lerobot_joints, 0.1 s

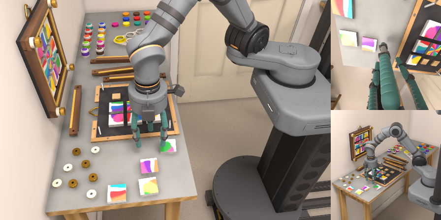R joints 23 -53 32 105 -14 51 -39, 521 119 63, 0 0 -100, 83 -56 0, 67. Torso joints 700. Camera 544 667 700, -9 -72 -69, -99 12 0
{"j1.pos": 23.5, "j2.pos": -53.4, "j3.pos": 31.8, "j4.pos": 104.6, "j5.pos": -13.6, "j6.pos": 51.1, "j7.pos": -39.3, "grip.pos": 52, "t1.pos": 700.4}

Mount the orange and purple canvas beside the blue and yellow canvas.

{"j1.pos": 17.4, "j2.pos": -51.8, "j3.pos": 35.0, "j4.pos": 99.2, "j5.pos": -14.2, "j6.pos": 53.8, "j7.pos": -28.2, "grip.pos": 52, "t1.pos": 700.6}
